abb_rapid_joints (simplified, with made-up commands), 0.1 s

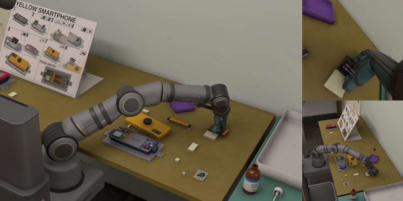R joints 38 55 -16 42 36 64 -54, 526 -377 6, -13 -1 -99, 99 -4 -13, 32, tips 13 9 93, 13 69 93, 6 37 59. Torso joints 385. Base. Camera -823 -794 991, 75 40 -53, 50 -87 6
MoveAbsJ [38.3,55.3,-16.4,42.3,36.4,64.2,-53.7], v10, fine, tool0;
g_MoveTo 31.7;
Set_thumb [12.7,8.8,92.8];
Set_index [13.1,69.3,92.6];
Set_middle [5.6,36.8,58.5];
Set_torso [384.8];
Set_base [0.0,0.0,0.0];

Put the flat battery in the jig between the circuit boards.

MoveAbsJ [38.4,55.4,-16.4,42.0,36.3,64.4,-53.6], v20, fine, tool0;
g_MoveTo 16.5;
Set_thumb [13.0,12.2,92.4];
Set_index [13.5,65.3,91.6];
Set_middle [5.5,36.8,56.9];
